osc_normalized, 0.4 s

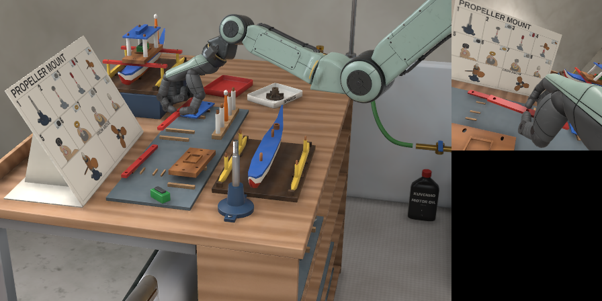R 806 7 104, 2 29 -96, 100 -5 0, 2, tips 22 40 128, 24 68 131, 8 54 76, -13 52 68. Base. Camera -31 1499 804, 39 -82 -42, -91 -42 -1

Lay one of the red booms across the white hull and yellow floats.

[-0.318, 0.080, 0.020, 0.021, -0.011, -0.451, 1.00, 0.000, 0.000, 0.000, 0.000, 0.000, 0.000, 0.000, 0.000, 0.000, 0.000, 0.000, 0.000, 0.000, 0.000, 0.000]
